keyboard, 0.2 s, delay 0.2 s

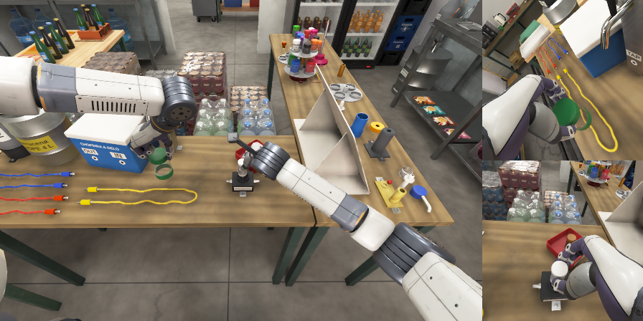R 9 551 485, -44 88 17, 37 1 93, 22, tips 15 28 124, 24 65 126, 7 65 125, -10 43 56, -22 42 51. L -233 452 436, 0 100 0, 99 0 -13, 46, tips 15 -15 124, 23 -76 125, 6 -76 125, -10 -43 56, -22 -42 51. Base. Head 10 48. Camera 662, 0 74 68, 100 0 0

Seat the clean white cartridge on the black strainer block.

R> d1 f8 x15 L> x15
